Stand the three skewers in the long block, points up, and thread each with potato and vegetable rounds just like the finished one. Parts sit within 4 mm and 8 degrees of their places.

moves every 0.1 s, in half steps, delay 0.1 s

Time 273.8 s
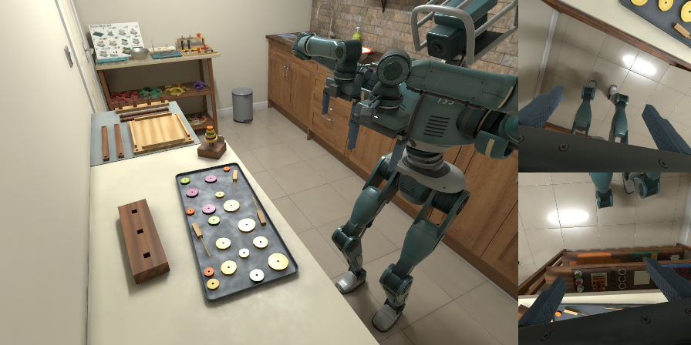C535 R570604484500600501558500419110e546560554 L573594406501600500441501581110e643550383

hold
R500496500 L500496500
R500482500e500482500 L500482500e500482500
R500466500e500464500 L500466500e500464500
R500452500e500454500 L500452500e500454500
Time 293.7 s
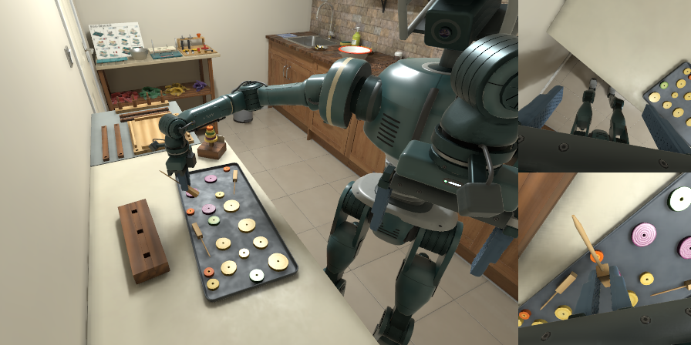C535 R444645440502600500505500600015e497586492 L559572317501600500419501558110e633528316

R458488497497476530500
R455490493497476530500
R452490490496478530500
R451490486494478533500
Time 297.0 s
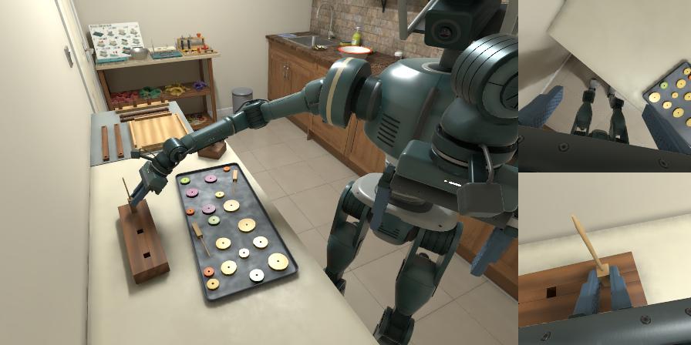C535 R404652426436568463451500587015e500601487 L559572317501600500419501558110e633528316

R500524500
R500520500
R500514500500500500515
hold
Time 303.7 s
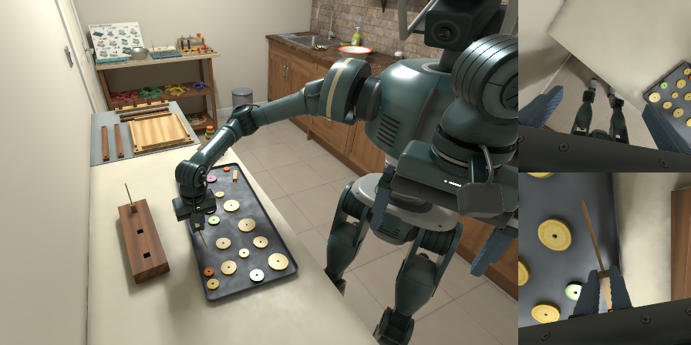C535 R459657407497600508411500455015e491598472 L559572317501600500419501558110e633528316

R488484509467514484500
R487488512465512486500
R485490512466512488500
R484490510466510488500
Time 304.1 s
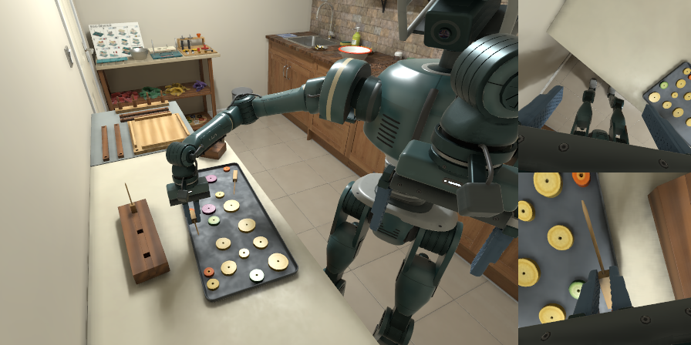C535 R457653409507599485407501464015e492592481 L559572317501600500419500558110e633528316

R484488508466512488500
R481488507464512489500
R480486503464514491500e513488526
R478486502464514491500
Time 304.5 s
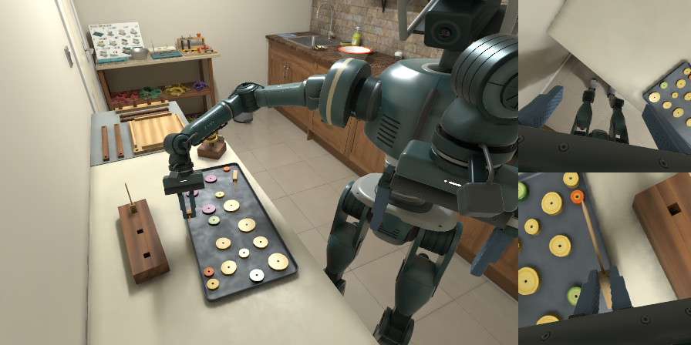C535 R453650411513591460404501472015e494585489 L559572317501600500419500558110e633528316

R477486500466516490500
R477486500467518492500
R477484498466518497500
R474484496466518497500
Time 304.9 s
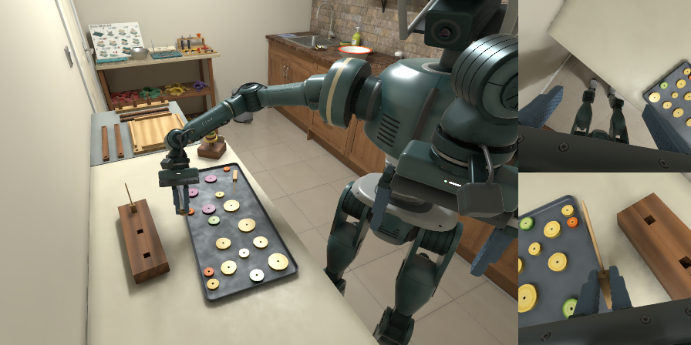C535 R448647411512577437401502484015e498588492 L559572317501600500419501558110e633528316

R471484493468520496500
R470484489468522498500
R472484487469522500500
R472484487469524502500
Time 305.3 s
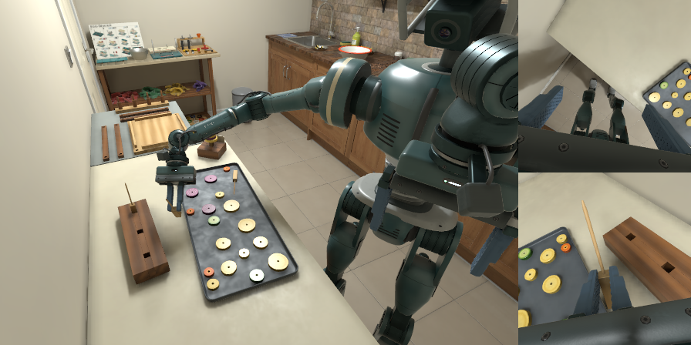C535 R442644410503560420400502498015e503597494 L559572317501600500419501558110e633528316

R469482485470526504500
R471484485470526504500
R471484483472526505500
R470484481475528507500
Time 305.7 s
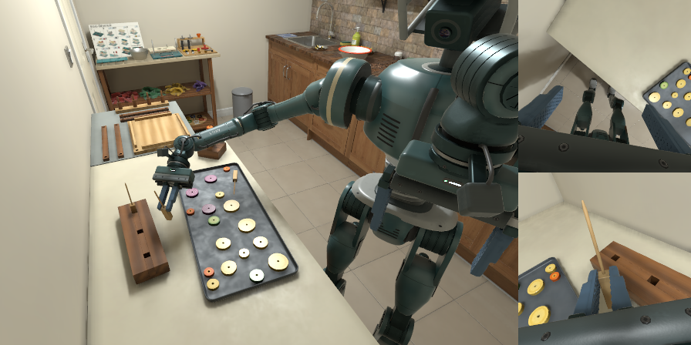C535 R436640407486540410401501516015e508607493 L559572317501600500419501558110e633528316

R471484477475530507500
R473486476477530508500
R474486474479532508500
R476488471484534508500
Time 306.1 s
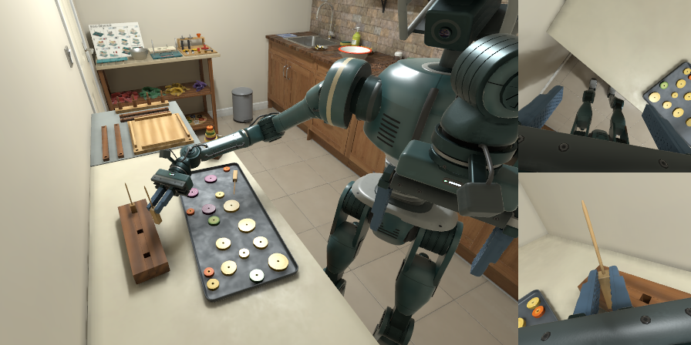C535 R430637402465523409407501536015e514616489 L559572317501600500419501558110e633528316

R481494466489536507500
R486496462493536504500
R494496460496534501500
R501498458500532500500e427414519
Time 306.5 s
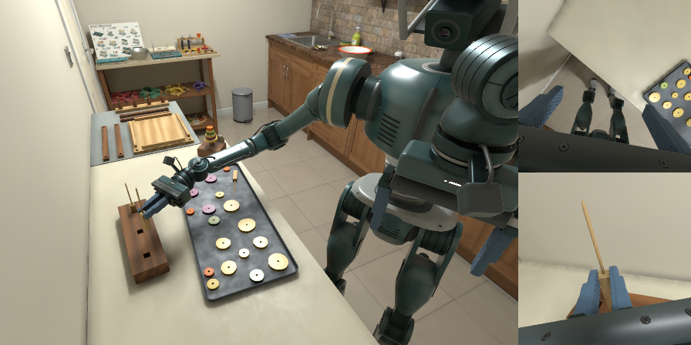C535 R426635395442513420419501559015e516620485 L559572317501600500419501558110e633528316

R506504461503534497500e416406502
R508514467508538492500e435440474
R509520471508536492500
R508522475505528495500
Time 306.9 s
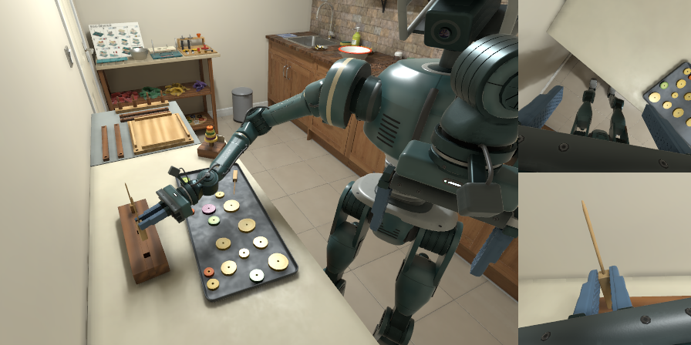C535 R427636386424516437436501577015e501605485 L559572317501600500419501558110e633528316

R504524482500520500500
R497528490497514505500
R497524497497508505500
hold
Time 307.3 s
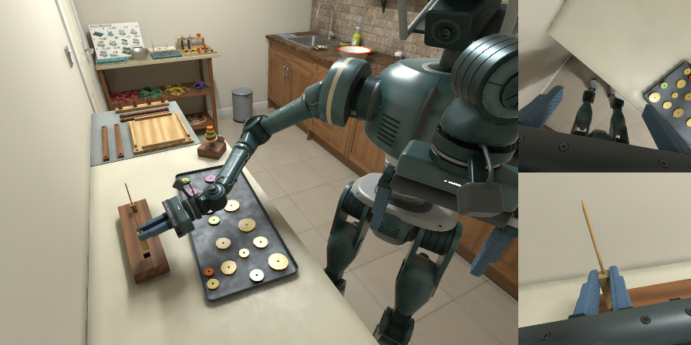C535 R428641382415517450449501586015e502612477 L559572317501600500419501558110e633528316

hold
hold
R500502500
R500512500
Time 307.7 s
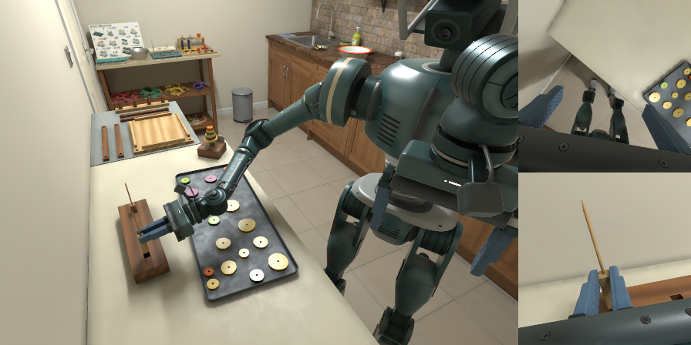C535 R427642382414516451451501587015e503614476 L559572317501600500419501558110e633528316

R499520498
R499522498
R500520500
R500516500
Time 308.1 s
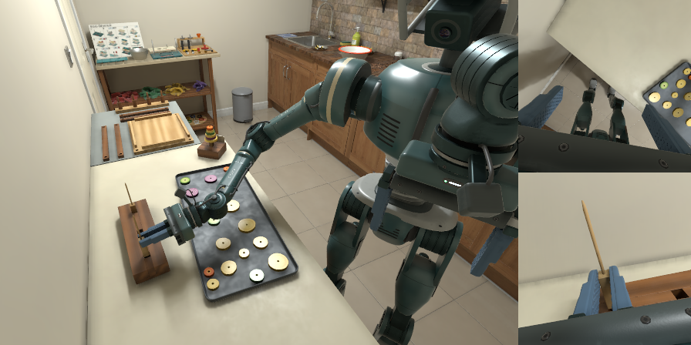C535 R427646382414516451451501587015e504616475 L559572317501600500419501558110e633528316

R500512500
hold
hold
hold
R500508500
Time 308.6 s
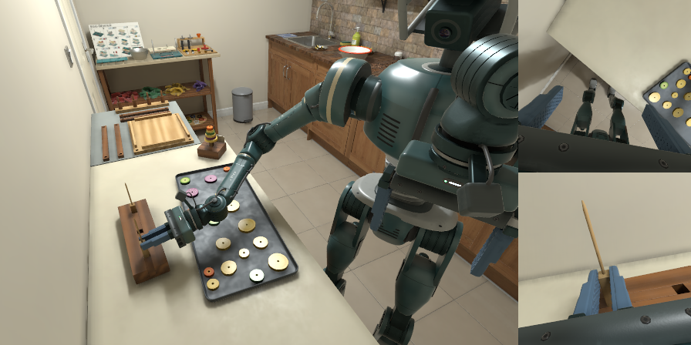C535 R427648382414516451450501587015e505617474 L559572317501600500419501558110e633528316

R500516500
R500524500
R500524500
R502520499
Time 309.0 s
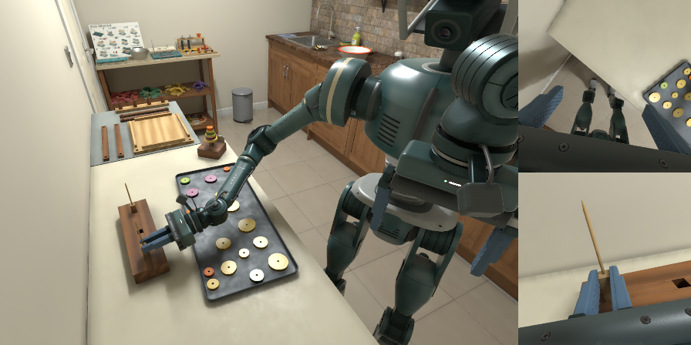C535 R427652382414516451450501587015e506619473 L559572317501600500419501558110e633528316

R500514500500500500515
hold
hold
hold
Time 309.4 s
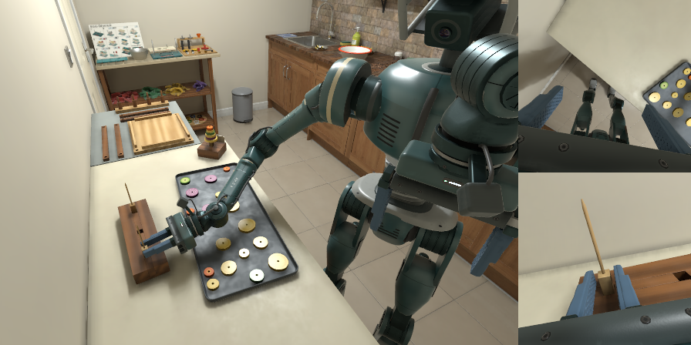C535 R427654382414516451450501587030e507620472 L559572317501600500419501558110e633528316

hold
hold
R513494509
R528486520501498498500
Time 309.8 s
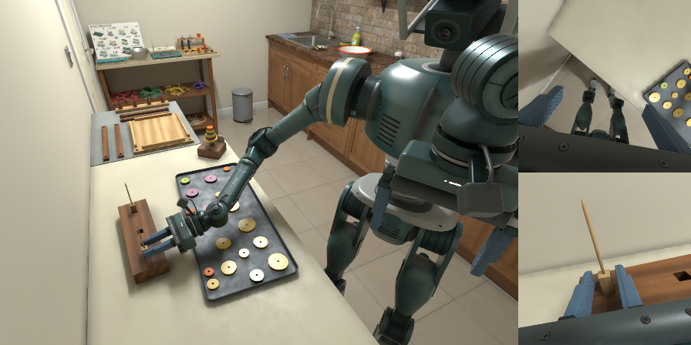C535 R428654382414516451450501587030e507620472 L559572317501600500419501558110e633528316

R545478538503494495503
R555476552506488490500
R548486558509478485500
R533494555512470484500
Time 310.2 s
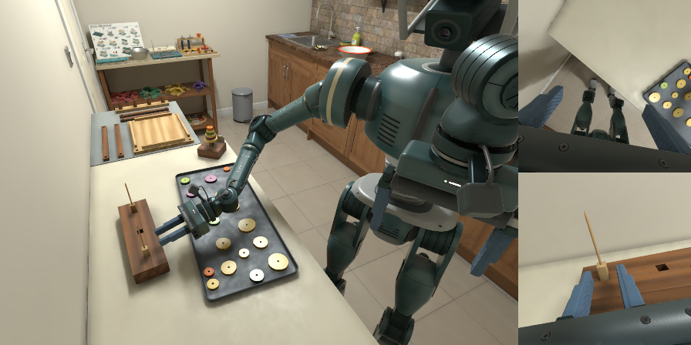C535 R437650391418522446445501584033e507613484 L559572317501600500419500558110e633528316

R523500554514468484500
R518504553514468484500
R513504542511474487500e480410520
R508504531508482492500e480430503
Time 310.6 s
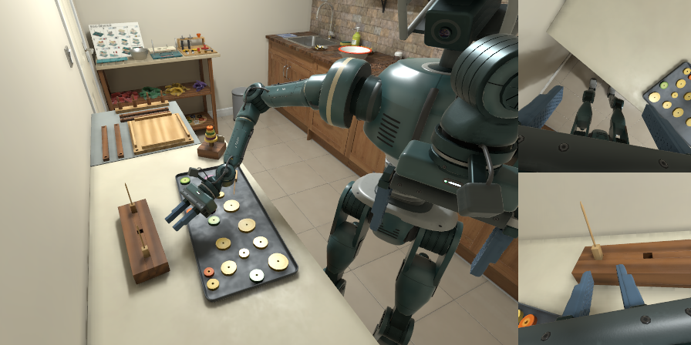C535 R442650403436536433428501569033e502590496 L559572317501600500419500558110e633528316

R506504523507488494500e480440495
R508504521507488494500e487452497
R509504520507486494500e503474510
R510506528511486493500e530506534
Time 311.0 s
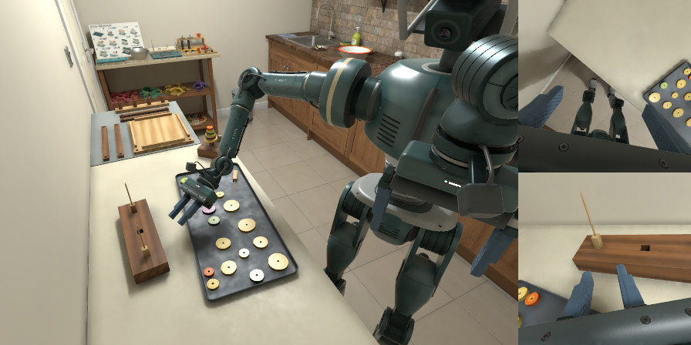C535 R444650408445542428421501562033e498577497 L559572317501600500419500558110e633528316

R507504535513486493500e557542553
R505502542513486493500e590594559
R508508547516484492500e599614544
R519516555522480488500e571572525
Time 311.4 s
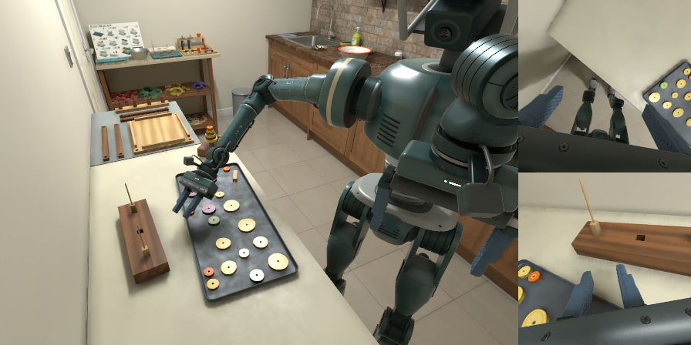C535 R445651415455551427415501553033e509585506 L559572317501600500419500558110e633528316

R525514562527476485500e534512518
R526514568529478484500e517488516
R526514568531480486500e516496512
R528512567534482487500e517504508
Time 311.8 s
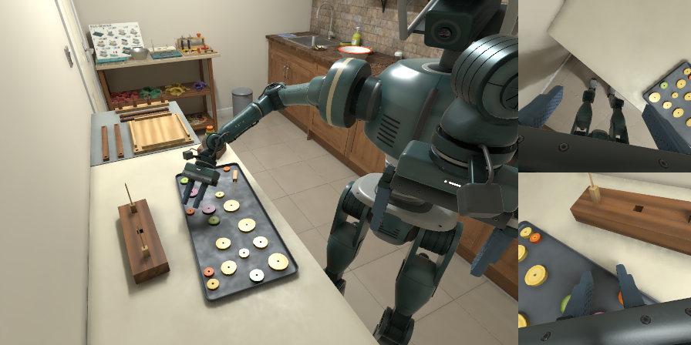C535 R450654429472569433408501539033e520593511 L559572317501600500419501558110e633528316

R530510567534484487500e519506508
R532508568534486489500e519506508
R534506567536486488500e519508508
R538502566537486490500e518510506
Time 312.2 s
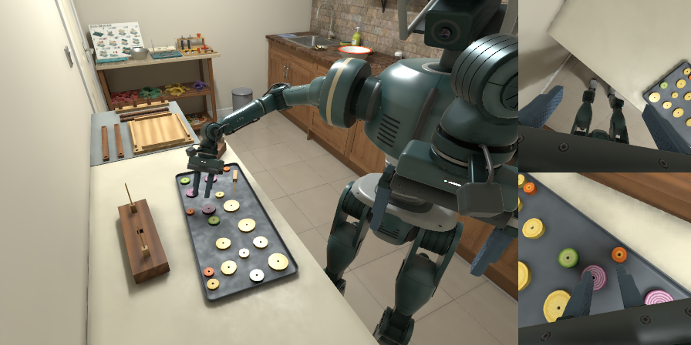C535 R456656443486585450404501528033e524594512 L559572317501600500419501558110e633528316

R541498568537486490500e522510506
R545496567535484493500e524512506
R547494566535484493500e526514505
R549492568536484495500e530516504
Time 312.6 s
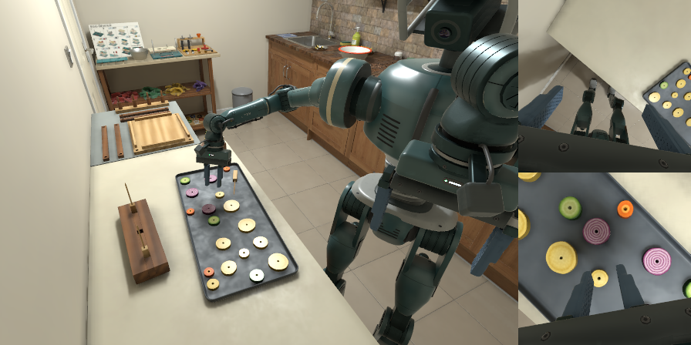C535 R465655457495596472402500518033e529597514 L559572317501600500419501558110e633528316

R547490566536484495500e530516503
R547488566536484495500e532518502
R544490563534482497500e529506507
R538494558531484498500e527500509
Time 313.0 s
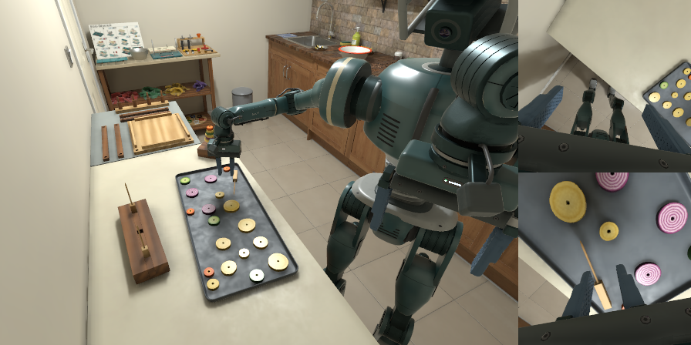C535 R475653472500600497400501506033e536600515 L559572317501600500419501558110e633528316

R527502549525486500500e526506505
R517516535516490500500e521510501
R509520520510494499500e512506499
R504512509
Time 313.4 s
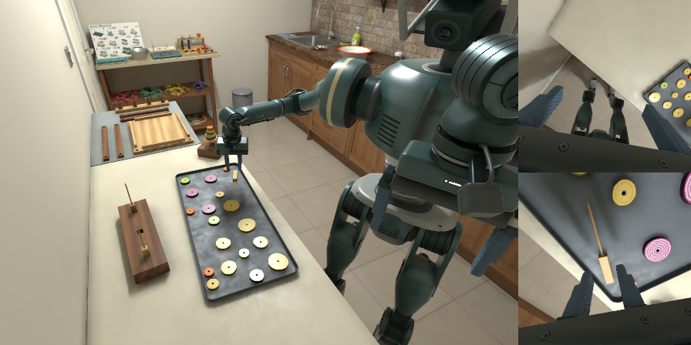C535 R480654481500599513400501497033e542602516 L559572317501600500419501558110e633528316

hold
hold
hold
R499512498
R499528496
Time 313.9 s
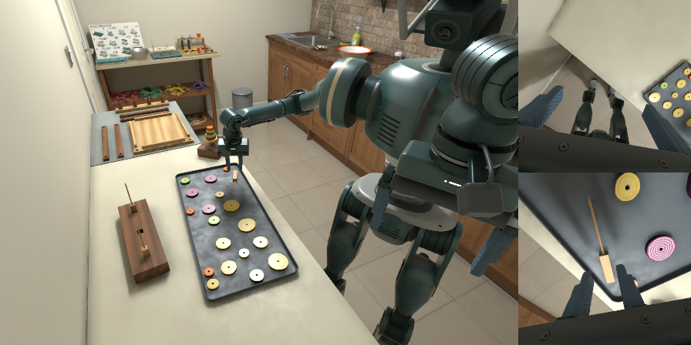C535 R481655481500599514400501496033e542602516 L559572317501600500419501558110e633528316

R499546496
R499556496
R499546498
R500530500
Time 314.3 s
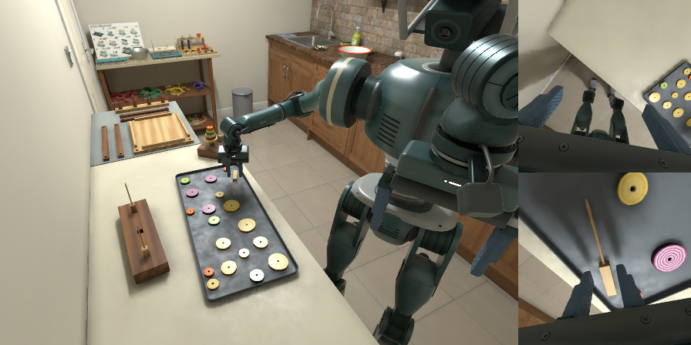C535 R481664481500599514400501496033e542603515 L559572317501600500419501558110e633528316

R500514500
hold
hold
R500500500500500500467
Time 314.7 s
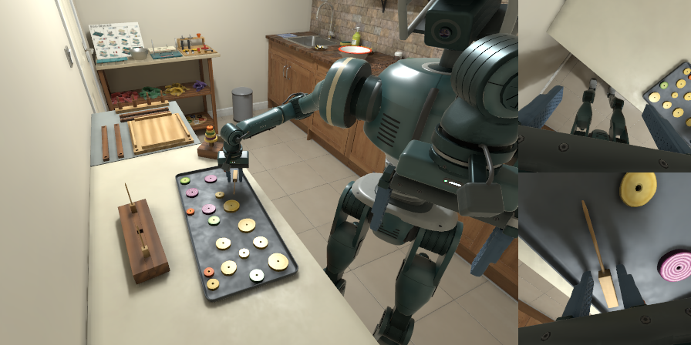C535 R481668481500599514400501496033e542604514 L559572317501600500419501558110e633528316

hold
hold
hold
hold
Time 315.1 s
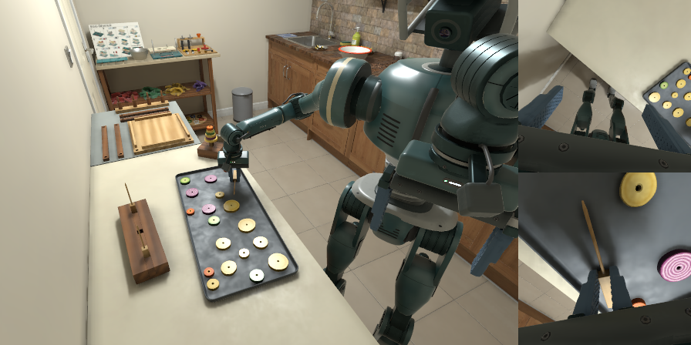C535 R481668481500599514400501496015e542604514 L559572317501600500419501558110e633528316

hold
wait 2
R500484500
R499464498
R493442489494504500500
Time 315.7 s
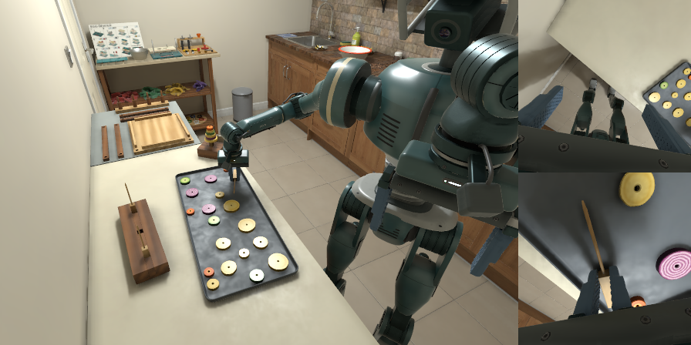C535 R480665481500599514400501496015e542604515 L559572317501600500419501558110e633528316

R484430479487508499500
R472444464479514499500
R460468451473518501500e471526477
R455486446469522502500
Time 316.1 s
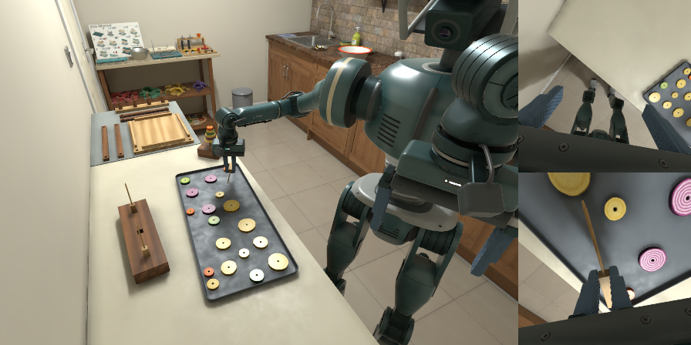C535 R476653475501600503400501504015e539603514 L559572317501600500419501558110e633528316

R454490444468522504500
R454492444469522506500
R452492444470522506500
R452490444469522506500
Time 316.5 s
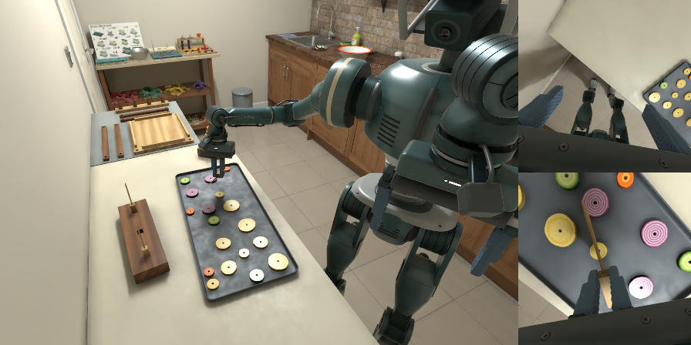C535 R466651463497598480402501520015e534610509 L559572317501600500419501558110e633528316

R452490444469522508500
R452490444470524510500
R451488447470522512500
R450488445471522514500e497536464
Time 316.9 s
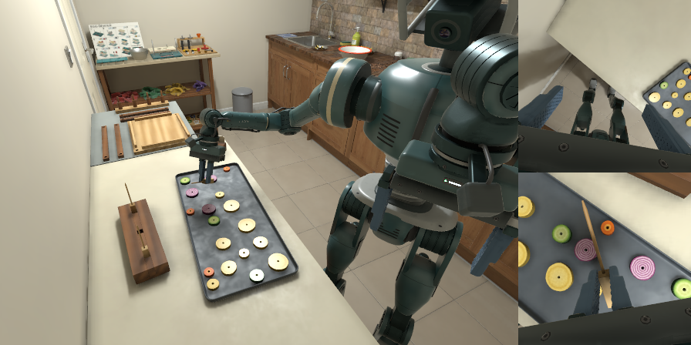C535 R456649451486591461407501536015e531615503 L559572317501600500419501558110e633528316

R452488444471522514500
R453488446473522515500
R453486446473522515500
R453486446472522518500
